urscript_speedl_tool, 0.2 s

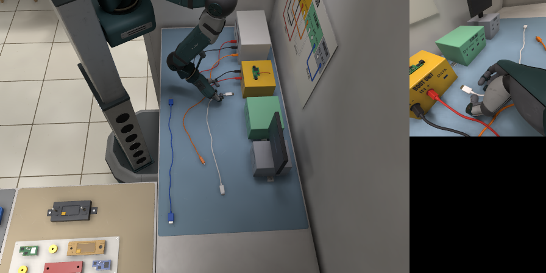R 83 1043 774, 65 65 38, 31 23 -92, 15, tips 17 26 107, 17 69 108, 6 44 74. Base. Camera 1076, 1 88 47, 100 -1 0

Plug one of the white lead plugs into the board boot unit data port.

speedl(in_tool([-0.013, -0.012, -0.007, -0.12, 0.00, -0.35]), a=5)
rq_move(215)
set_thumb([0.000, 0.000, 0.000])
set_index([0.000, 0.000, 0.000])
set_middle([0.000, 0.000, 0.000])
set_base([0.000, 0.000, 0.00])
